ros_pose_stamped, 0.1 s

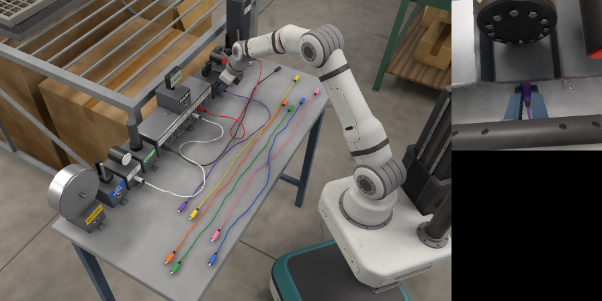R 324 -639 880, 27 -30 -92, -75 -66 0, 12. Base. Camera 711 588 1956, -21 -63 -75, -95 31 0
pose: {position: {x: 0.3245, y: -0.6387, z: 0.8805}, orientation: {x: 0.893, y: -0.400, z: 0.188, w: 0.085}}
gripper: {position: 0.0121}
base: {forward: 0.0000, left: 0.0000, turn_left: 0.000}

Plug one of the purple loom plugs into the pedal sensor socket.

pose: {position: {x: 0.3259, y: -0.6401, z: 0.8792}, orientation: {x: 0.891, y: -0.399, z: 0.197, w: 0.090}}
gripper: {position: 0.0005}
base: {forward: 0.0002, left: 0.0000, turn_left: 0.001}
